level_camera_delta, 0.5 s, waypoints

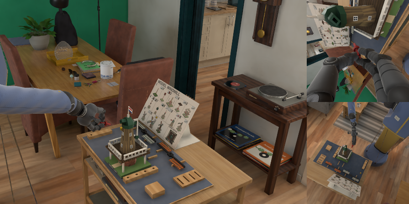R -231 857 1499, 35 66 67, -55 72 -42, 0, tips 0 -9 175, 15 9 178, -15 4 176. Base. Camera 1126, 2 44 90, 100 -4 0

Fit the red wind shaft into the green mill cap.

R538469446501493465500t500508496i500490496m500497499 B500500500
